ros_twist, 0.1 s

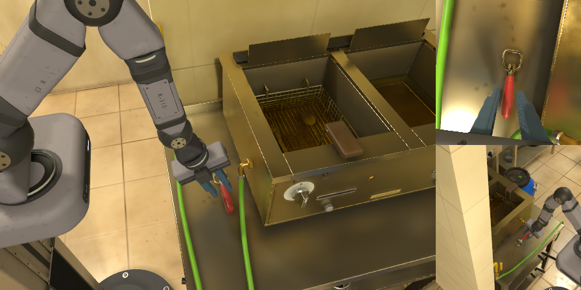R 444 33 43, 35 3 -94, 94 -1 35, 31. Camera 337 -435 774, 14 64 -75, 97 -23 -2

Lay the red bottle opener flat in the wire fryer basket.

twist: {linear: {x: 0.012, y: 0.002, z: -0.023}, angular: {x: 0.00, y: 0.00, z: 0.00}}
gripper: {position: 0.031}
